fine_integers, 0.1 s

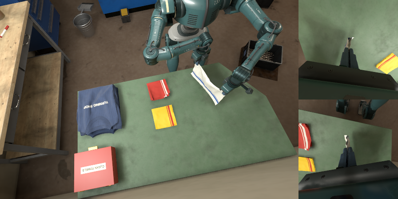R 316 -47 980, 0 2 -100, -42 91 2, 2. L 559 45 981, 0 1 -100, 42 -91 0, 2. Base. Camera 875 -401 1843, -39 -1 -92, 17 98 -8
31632,-4699,97976,-6668,30667,253,214,55935,4475,98136,-30621,-6772,-88,215,0,0,0

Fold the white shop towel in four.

33145,-6316,98276,-9035,29985,201,0,55249,6135,98436,-29958,-9142,45,0,-3,-14,-1
